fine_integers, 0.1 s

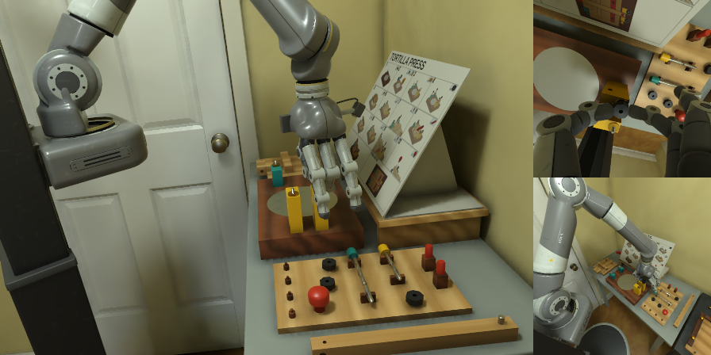R 389 -358 140, 0 0 -100, -34 -94 0, 20, tips 0 -25 158, 30 94 176, 0 19 160, -30 95 176. Base. Camera -100 -926 461, 51 78 -36, 81 -58 -11
38882,-35787,14019,30934,-5479,0,2043,0,-2467,15751,3034,9397,17610,0,1906,15983,-3034,9500,17618,0,0,0

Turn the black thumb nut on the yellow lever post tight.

38820,-35728,14005,28626,-12936,1,539,0,-1926,15534,3034,9411,17584,0,1233,15674,-3034,9414,17579,-1,-1,-1
